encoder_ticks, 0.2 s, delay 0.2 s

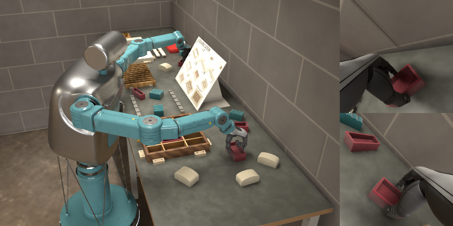R joints 104 20 -88 51 84 -54 8, 745 -136 35, 0 0 -100, 90 43 0, 31, tips 14 14 124, 15 77 125, 6 44 74. L joints 99 83 -83 47 65 -62 42, 433 815 36, 0 -1 -100, -31 -95 1, 37, tips 15 -10 125, 15 -81 126, 6 -44 74. Torso joints 175. Base. Camera 641 -1408 978, -13 85 -52, 99 14 -2
3231,2273,1042,2631,3002,1437,2136,31,14,14,124,15,77,125,6,44,74,3178,2990,1105,2584,2786,1343,2528,37,15,-10,125,15,-81,126,6,-44,74,175,0,0,2048

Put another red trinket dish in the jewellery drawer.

3250,2288,1034,2649,3055,1429,2075,15,16,25,123,16,67,124,6,44,71,3200,2989,1115,2584,2771,1320,2516,20,16,-16,124,16,-72,125,6,-44,72,175,0,0,2048
